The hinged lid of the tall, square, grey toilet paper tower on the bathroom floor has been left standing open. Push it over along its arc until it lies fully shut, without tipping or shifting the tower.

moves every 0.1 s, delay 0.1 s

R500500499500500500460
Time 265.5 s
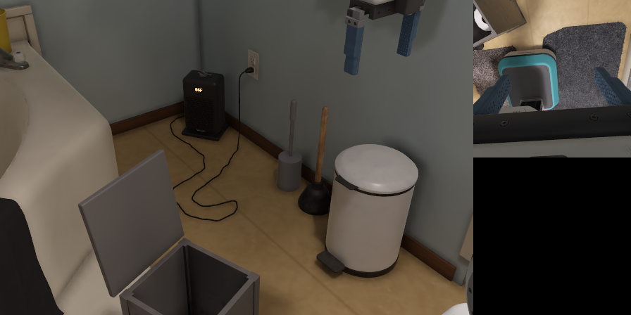C534 R551577433500600501580500559110e562489345

R491503498500499500460
R479508497500498500460
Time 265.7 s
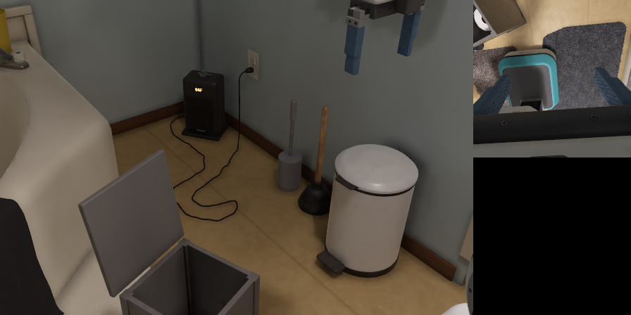C534 R551577433500600500580500560106e562489345

R466513496500497500460
R456516496500496500460
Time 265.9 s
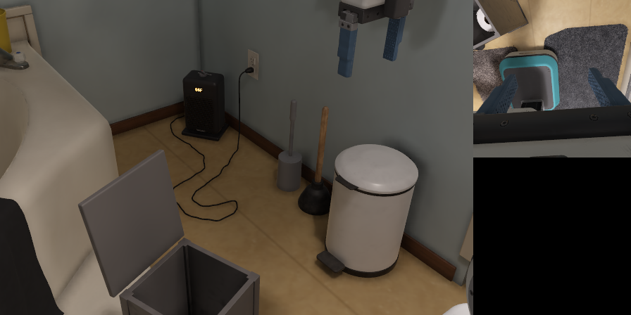C534 R545579433500600500579500561088e561489346

R451518495500495500460
R450518495500496500460
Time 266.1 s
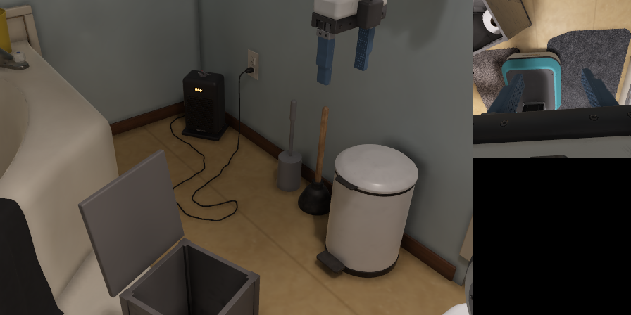C534 R535583432500600500577500564070e559490348

R450518495500496500460
R450518495501496501460
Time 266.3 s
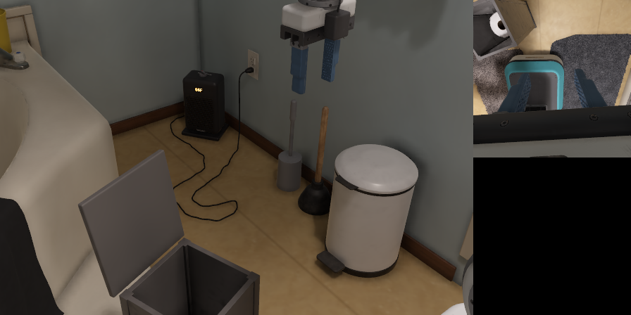C534 R524587431501600500575500566052e555491351

R451518495501496501460
R452518495500496501461
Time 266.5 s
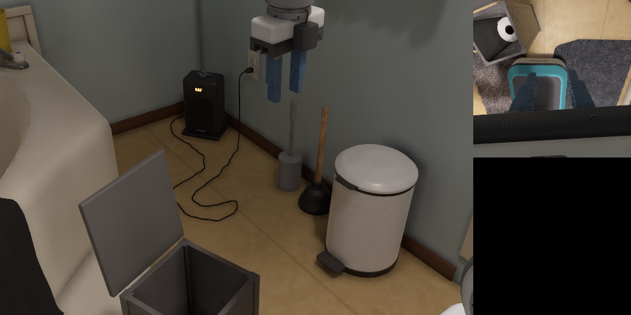C534 R513591431500600500573500568034e551492354

R451518495500496500500
R450518495500496500500
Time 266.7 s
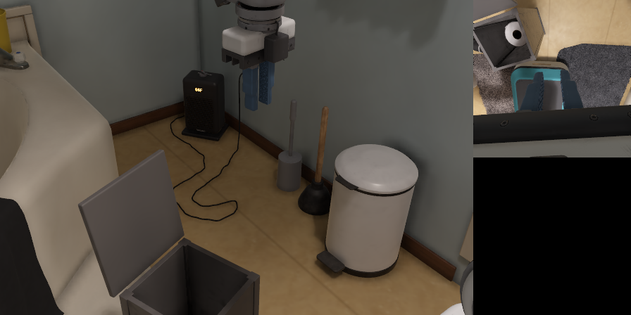C534 R502595430500600500571500571016e546494357

R450518495500496501500
R451518495500496501500
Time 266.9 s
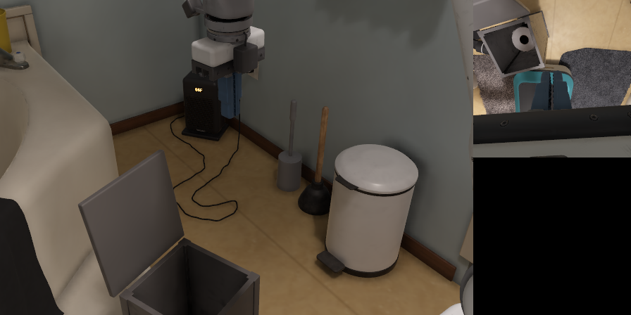C534 R491599429501600500569500573000e540497360

R451518495500495501500
R451518495500495501500
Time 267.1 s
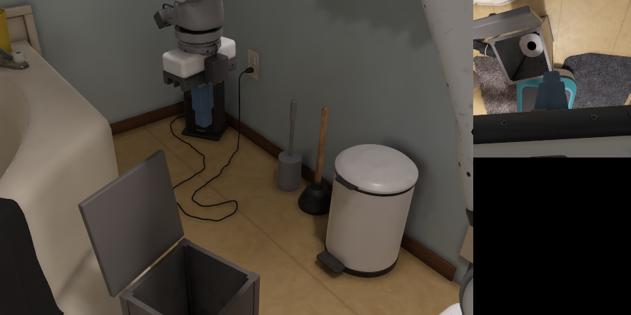C534 R480602428500600500566500575000e534500363

R451518495501496500500
R451518495501496500500
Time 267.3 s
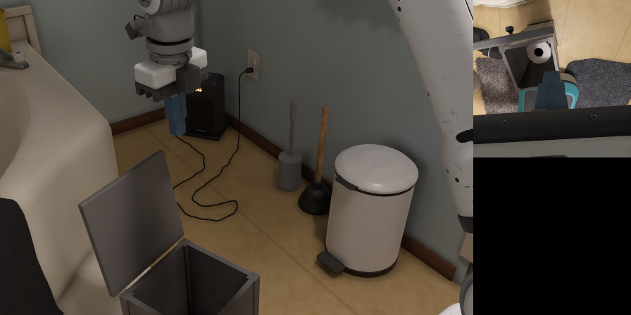C534 R470606427500600500563500577000e527504365

R452518495500496501500
R456517495500496501500
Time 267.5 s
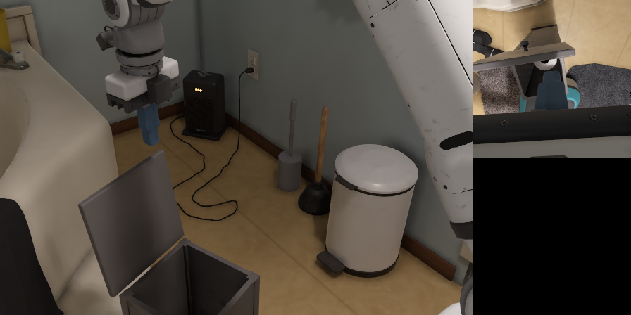C534 R459610426501600500561499579000e520509367

R464513496500496501500
R472510497500497501500
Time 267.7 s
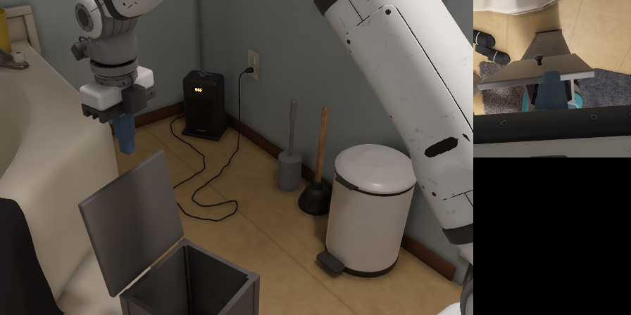C534 R449614426501600500559500581000e513514369

R483506497
R494503498501499500500
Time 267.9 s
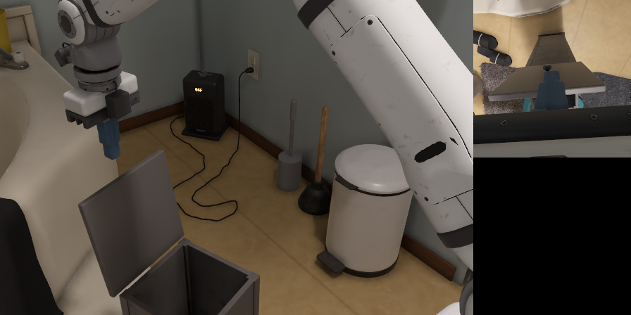C534 R444615425500600500557500582000e509517370

hold
R500500498500500500500
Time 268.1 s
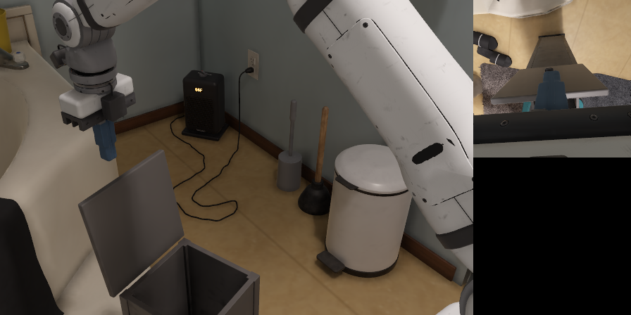C534 R443616425500600500556500583000e508518370

hold
hold
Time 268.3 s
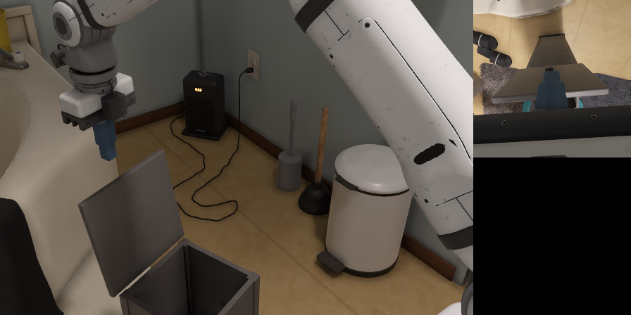C534 R443615425500600500557500582000e508518370

R499508498
R498519496
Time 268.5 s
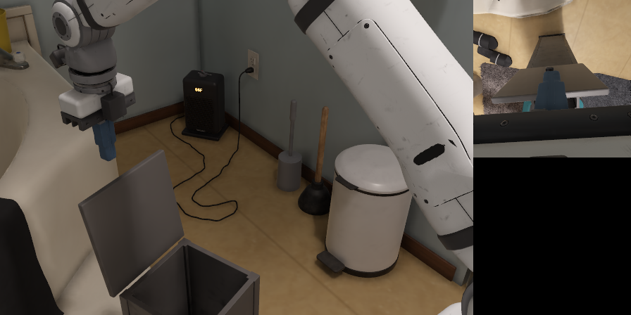C534 R443616425500600500557500582000e508519370

R501524492
R507523489
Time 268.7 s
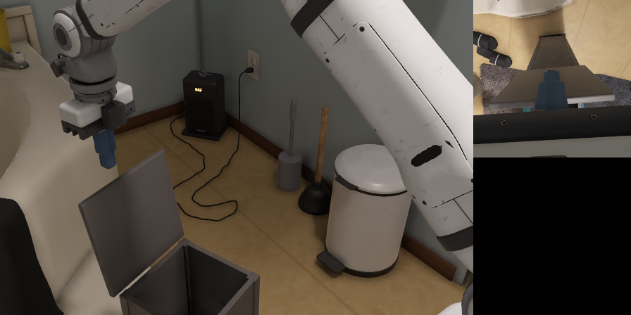C534 R443621424500600500557500582000e507520371

R514516486
R521508483
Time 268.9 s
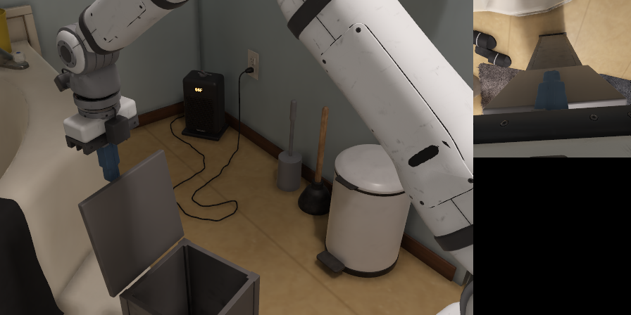C534 R445626422500600500557500582000e507520371

R526501480
R529498479
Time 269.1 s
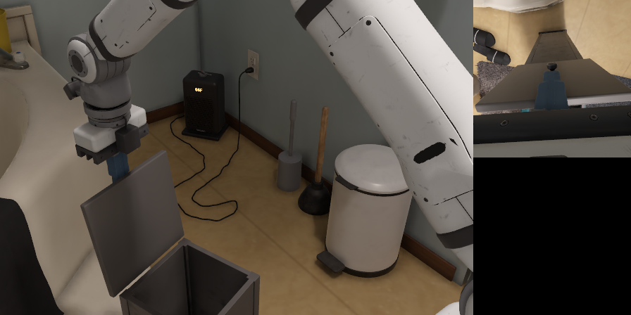C534 R450627418500600500557500582000e509517369

R532501477
R534505476
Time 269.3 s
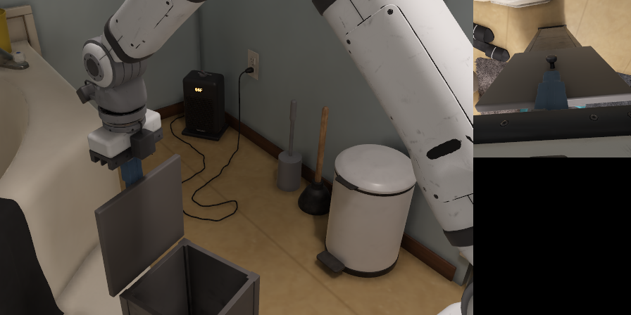C534 R456626414500600500557500582000e513513366

R535510475
R534515476500499500500
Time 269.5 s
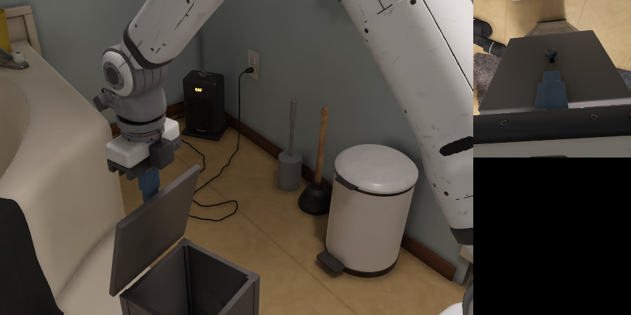C534 R464627408500600500557500582000e516509364

R532521477
R530526479
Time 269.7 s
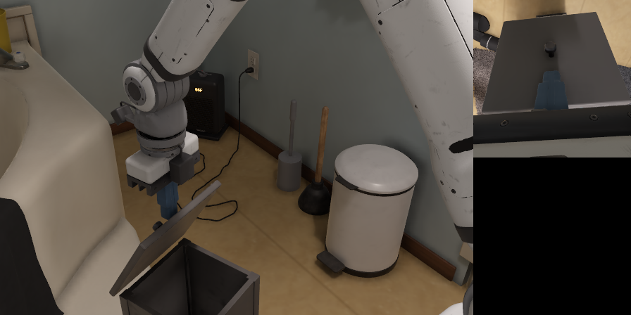C534 R472631403499600500556500583000e520506362

R527530481
R524533483
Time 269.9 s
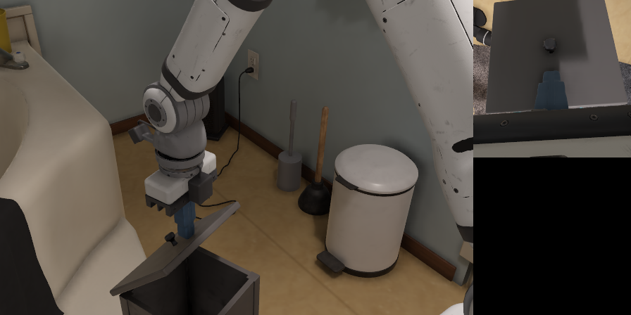C534 R478637399500600500556500583000e520505361

R519535485
R515535488
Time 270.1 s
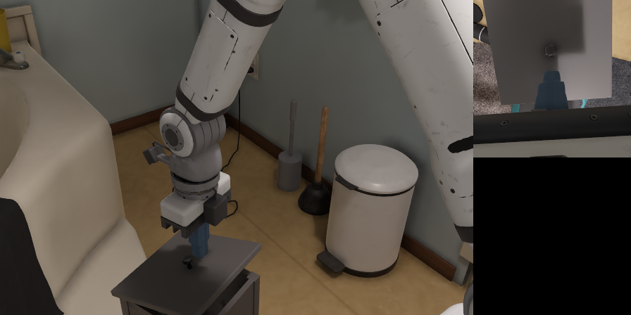C534 R483644396500600500556500583000e519506363

R511531492
R507526494
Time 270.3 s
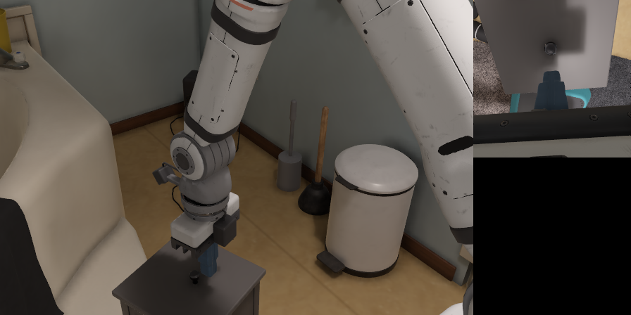C534 R486652394500600500556500583000e517510366

R504520496
R502515497
